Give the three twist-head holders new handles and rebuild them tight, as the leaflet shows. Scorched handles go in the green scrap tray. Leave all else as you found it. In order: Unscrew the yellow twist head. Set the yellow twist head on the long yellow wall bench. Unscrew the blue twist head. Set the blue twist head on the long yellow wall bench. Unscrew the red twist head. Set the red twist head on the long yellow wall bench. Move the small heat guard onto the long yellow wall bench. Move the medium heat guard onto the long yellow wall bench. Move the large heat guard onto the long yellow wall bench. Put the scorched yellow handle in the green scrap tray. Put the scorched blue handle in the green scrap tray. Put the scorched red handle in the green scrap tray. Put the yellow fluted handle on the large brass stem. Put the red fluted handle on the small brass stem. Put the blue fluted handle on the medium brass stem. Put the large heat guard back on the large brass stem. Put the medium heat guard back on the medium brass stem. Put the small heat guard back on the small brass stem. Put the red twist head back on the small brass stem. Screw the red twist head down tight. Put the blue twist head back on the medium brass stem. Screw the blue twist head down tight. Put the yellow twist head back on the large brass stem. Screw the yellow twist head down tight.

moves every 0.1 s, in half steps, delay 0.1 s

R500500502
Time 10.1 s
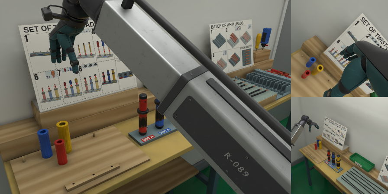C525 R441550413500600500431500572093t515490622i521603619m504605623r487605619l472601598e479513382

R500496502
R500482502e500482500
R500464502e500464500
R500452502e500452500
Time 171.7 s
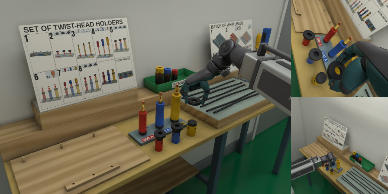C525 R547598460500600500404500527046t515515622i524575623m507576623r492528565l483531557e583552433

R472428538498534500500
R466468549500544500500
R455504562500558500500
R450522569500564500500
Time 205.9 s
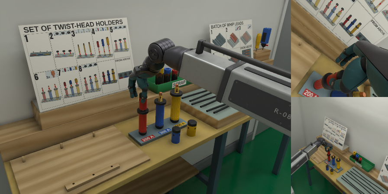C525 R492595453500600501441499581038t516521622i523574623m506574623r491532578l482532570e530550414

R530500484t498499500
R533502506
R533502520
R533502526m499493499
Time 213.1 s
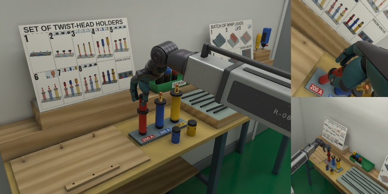C525 R495596450500600501441499581036t518524622i523574623m507576623r492532578l482532570e532551412

R512502529m499494499
R496500531m498491499
R491500521m499493499
R495500511m500499500
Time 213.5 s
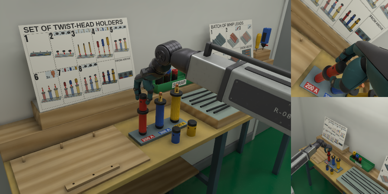C525 R497596454500600500441500581038t515521622i523574623m506574623r492532578l482532570e534551416

Rm500502500
hold
Rt500501500i500498500m500499500
Rt500504500i500494500m500496500
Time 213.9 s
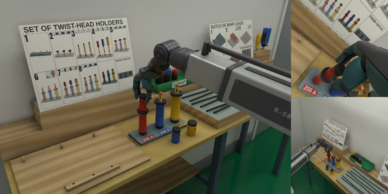C525 R497596455500600500442500581038t515521622i523574623m506574623r492532578l482532570e533551417

hold
Rt500504500i500494500m500496500
Rt500504500i500494500m500496500
Rt500499500i500494499m500496500
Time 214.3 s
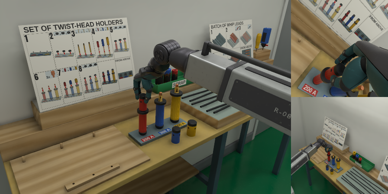C525 R497596455500600500442500581029t515524622i523567623m506569623r491532578l482532570e533551417

Ri500494499m500496500
Ri500499500m500496500
Ri500501500m500496500
Rt500502500m501500500
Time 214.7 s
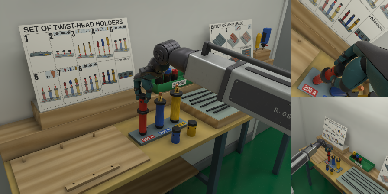C525 R496596455500600500442499581026t515523622i524564623m506564623r491532578l482532570e533551417

Rt501515496i499493498m500494497r500499498l501500499
Rt502527491i498487497m499488495r500499496l502499496
R500500500500504500500m499488495
R500498502500526500500i498488497m499487495r500499496l502499496
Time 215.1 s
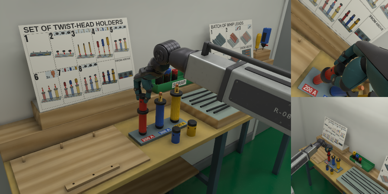C525 R496596455500600500442499582022t516526622i523562623m506564622r492531575l483531567e533551417

R500498502498552500500i498488497r500499496l502499496
R500500502500564500500r500499496l501499496
R502500504500566498500t505524491m500486494r500499496l501499496
R504500503500568498500t507527489i498489496m500484493r500499496
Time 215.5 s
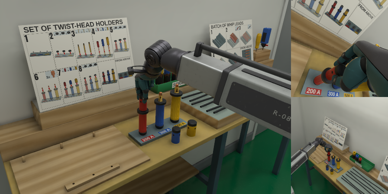C525 R496596455499600500474500597021t512527621i523560622m506565623r492530572l484530562e527550414

R506500503500568498500t509530487i498487496m499482492r500499496l500500498
R506500501500568500500t510534485i497485495m498480490r500499496l500501498
R504498501500564500500t511533485r500499496
R504498501500542498500t513532486r500500496l500501499
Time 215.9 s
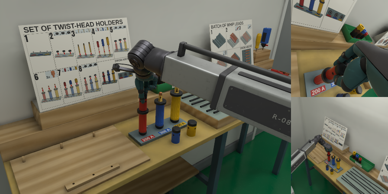C525 R496596456499600500527500596019t508528621i524560622m504565623r492528567l483530559e513550413

Ri497484495l500501499
Rt517533485r500500497l500501499
R502498502500498500500
hold
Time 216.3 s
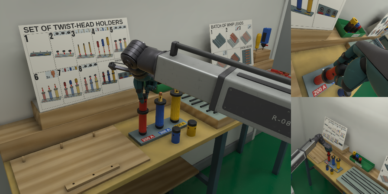C525 R496596456500600501533500594019t507528621i524559622m504565623r492528565l483531557e510550413

Rt518534484r500501498
hold
Rt519534484
R502498500500506500500
R504498501500516500500t520534483i496484494
R504498501500524500500
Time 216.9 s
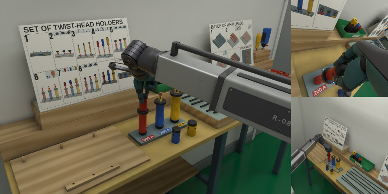C525 R496596456500600501535499594019t507528621i524559622m504565623r492529564l483531556e510550413

R502500502500498500500
R504498500t511532485i498486495m501480491
Rt492515494i499486495m502481493
Rt492511496
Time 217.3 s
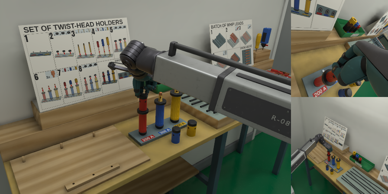C525 R496597457499600501536499593000t528549613i522556621m504560621r492529564l483531557e510550414

Rt492512494i498484494m500481492
Rt493514493i497483493m496480491
Rt491505498i497491497m496487494r499500502l501500503
R497498492t488486505i498506501m497503498r499500503l500500504
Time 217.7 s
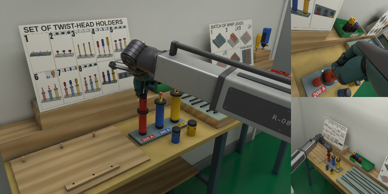C525 R497596457500600501536499593000t530549615i526555621m510559623r492529564l483531557e510550414

Rt486470508i499520502m498516500r499501510l500500510
Rt488465508m500519500r500501507l500500508
Rt485460507i500516500m499516500r500501504
R501502490t483456506m499507500r500501503
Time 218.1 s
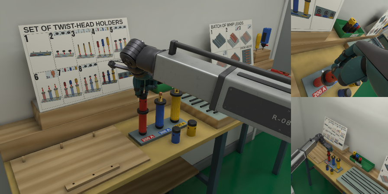C525 R496595457499600501537499593018t528542616i525574623m507576623r492530573l482531565e509549414

R501478494t483470500m499501500r500501503l500501502
R502450500500496500500t497499500l500501502
R512452499500482500500t503510500r500501502l500501502
R523470493500462500500t505512501l500501504
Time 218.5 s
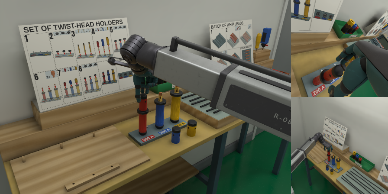C525 R496591456499600501535499594061t510504621i524579623m506579623r492531576l482532567e510546413

R539492489498440498500
R551510486498422498500t501503500l500500502
R559522485500412500500l500500501
R561528484500410500500
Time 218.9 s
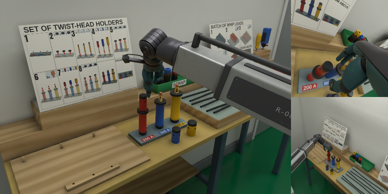C525 R505589453501600500488500599048t515516622i524579623m506579623r492532578l482532570e534545409

R561534484498410500500
R559538485498410500500
R559546485498410500500
R559554485498412500500
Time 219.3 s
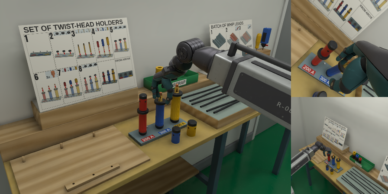C525 R516595449501600500435500576048t515516622i524579623m506579623r492532578l482532570e552550412

R555570485498416502500
R549584488496424502500
R531580492496450500500
R516564498498476500500
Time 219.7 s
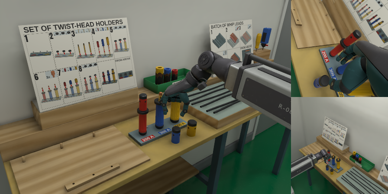C525 R527609446500600501403500526048t515516622i524579623m506579623r492532578l482532570e567561420

R506536499
R500514500498498498500
hold
hold
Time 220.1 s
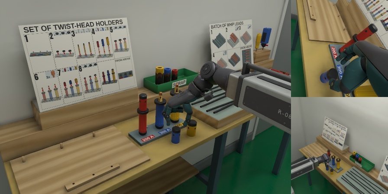C525 R529617445501600500401501515048t515516622i524579623m506579623r492532578l482532570e569568423

R501522508i500499500m500498500
R501544512500500502500t500504500i500495500m500495500
R501554510m500495500
R500550504i500495500m500495500
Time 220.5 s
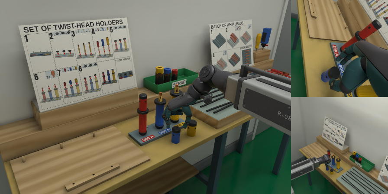C525 R530622447500600500401500515045t515517622i524577623m506577623r492532578l482532570e569572424

R500530502t500502500i500496500m500495500
Rt500504500i500496500m500495500
Rt500504500i500497500m500495500
Rt500505500i500497500m500495500
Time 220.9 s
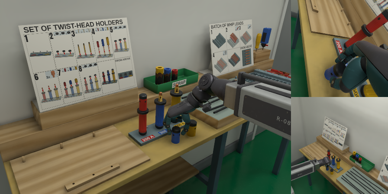C525 R530629447500600500401500515033t515522622i524571623m506570623r492532578l482532570e569577424

Rt500505500i500497500m500495500
Rt500500499i500497501m500499500
Ri500497500m500500499
Ri500495499
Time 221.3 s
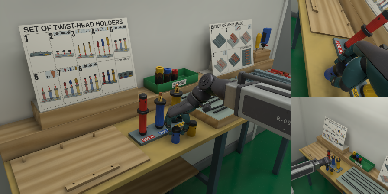C525 R530629447500600500401500515030t515522622i524567623m506568623r492532578l482532570e569577424

Rt500501500i500493499
Rt501505500i499498500m500498500
Rt501511498i499497500m500495499r500499497l501500498
Rt501514497i499496499m500494498r500499496l502499496
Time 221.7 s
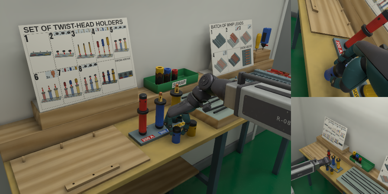C525 R530629447500600500401500515028t515523622i524565623m506567623r492532578l482532570e569577424

Ri499494499r500499496
Rt501514496i499493498m500493497r500499496l502499496
Rr500499496l501499496
R500490502m500494498r500499496l501499496
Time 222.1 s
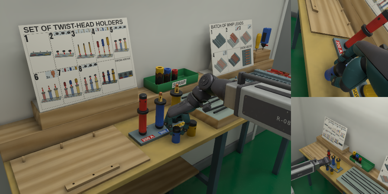C525 R530629447500600500401500515026t515524622i524564623m506566622r492530573l483531564e569577424

R498472502r500499496l501499496
R498444502r500499496l501500497
R498416502t501513497m500493498r500499496l501500498
R497392506t501515496i499492498m500492497r500499496l500501498
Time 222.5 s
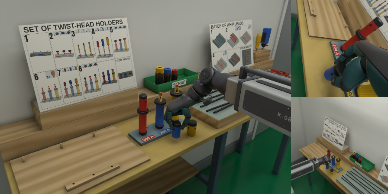C525 R530617447500600500401500515026t515525622i524565623m506567623r492529569l484530560e569568425

R493378511t502517495i499491498m500491497r500499496
R488374516t502519494i498491498m499490496r499500496l500501499
R483376524500498500500l500501499
R474394537500496500500r500500497
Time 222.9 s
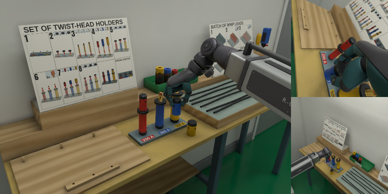C525 R527591450500600501401500515025t515525622i524564623m506566622r492529565l483531557e567547428

R466418551498494500500
R456454564498492500500
R452486568500492500500
R457504560500494500500
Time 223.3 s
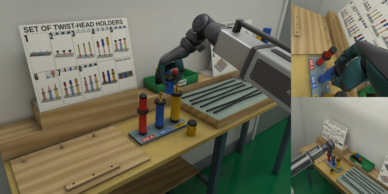C525 R520580460500600500401500510025t515525622i523564623m505566622r492528564l483531557e561537438

R469508544500496500500
R483504524
hold
R500500502
